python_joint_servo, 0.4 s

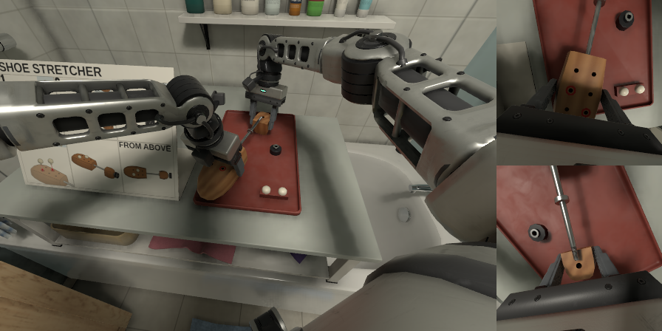R joints 91 28 -109 35 -65 85 -123, 587 -309 54, -10 15 -98, 80 60 1, 54. L joints 95 -1 -103 82 -93 62 -148, 448 -129 72, 19 -25 -95, -80 -60 0, 81. Torso joints 373. Base. Head -26 46. Camera 113 -35 427, 62 -30 -72, -43 -90 0
right.servo_j([1.582, 0.494, -1.896, 0.609, -1.143, 1.484, -2.150])
right.gripper.move(0.054)
left.servo_j([1.662, -0.013, -1.801, 1.434, -1.622, 1.076, -2.581])
left.gripper.move(0.081)
torso.move(0.373)
base.move(0.000, 0.000, 0.000)
head.move(-0.447, 0.806)

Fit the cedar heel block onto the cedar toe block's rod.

right.servo_j([1.654, 0.550, -2.001, 0.831, -1.341, 1.295, -1.978])
right.gripper.move(0.044)
left.servo_j([1.668, 0.001, -1.798, 1.455, -1.600, 1.102, -2.581])
left.gripper.move(0.071)
head.move(-0.446, 0.806)
